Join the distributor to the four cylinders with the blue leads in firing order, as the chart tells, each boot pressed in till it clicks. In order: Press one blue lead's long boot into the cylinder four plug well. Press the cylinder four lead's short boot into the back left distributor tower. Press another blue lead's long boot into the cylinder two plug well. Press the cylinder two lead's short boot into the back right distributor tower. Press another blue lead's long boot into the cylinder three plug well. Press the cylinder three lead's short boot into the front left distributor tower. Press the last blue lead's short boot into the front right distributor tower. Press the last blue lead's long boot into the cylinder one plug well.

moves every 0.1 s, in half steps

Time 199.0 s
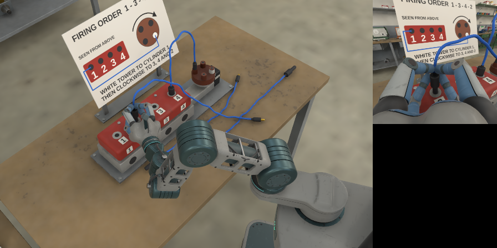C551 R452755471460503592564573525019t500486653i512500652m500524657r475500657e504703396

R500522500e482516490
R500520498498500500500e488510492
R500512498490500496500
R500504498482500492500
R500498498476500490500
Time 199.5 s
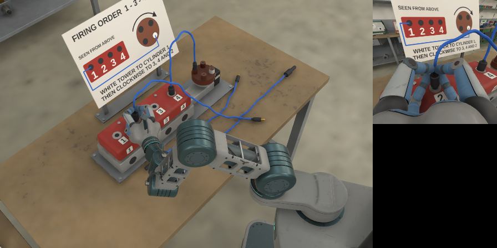C551 R452759471461511591566572519019t500486652i512500652m500524657r475500658e503701395

R500500500474500488500
R498502500474500488500
R498502498472498488500
R500504498472498488500
R500506498474498488500
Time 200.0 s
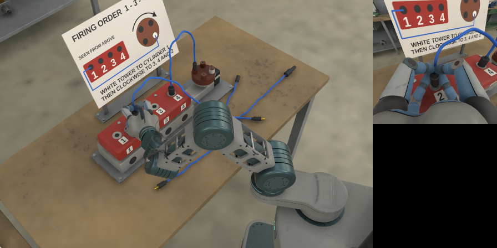C551 R451759473463533587572569505019t500486652i512500651m500524657r475500658e514689400

R500514498484500492500t500517490e520486520
R500522496494500498500
R500530496
R500538498
R498542498
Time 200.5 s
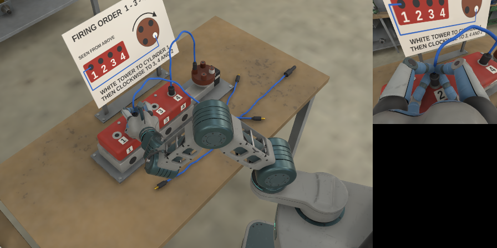C551 R451761472463533587572569505018t500486652i512500651m500524657r475500658e513690401

R500540498
R498540498
R498536498
R498526500
R498514500
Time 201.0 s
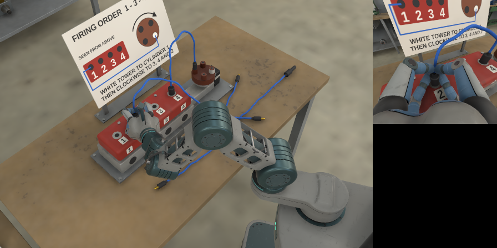C551 R451762472462533587572569505018t500487652i512500651m500524657r475500658e513691401

R498504500
R498498498
R498494498
R498492500
hold
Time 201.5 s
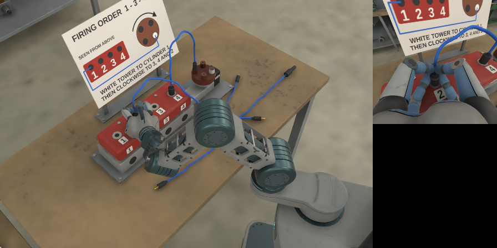C551 R451761472463535586573568504019t500487652i511500651m500525657r475500658e515689401

hold
hold
hold
hold
R498498498498500500500t500516491i476500483m500461474r540500473
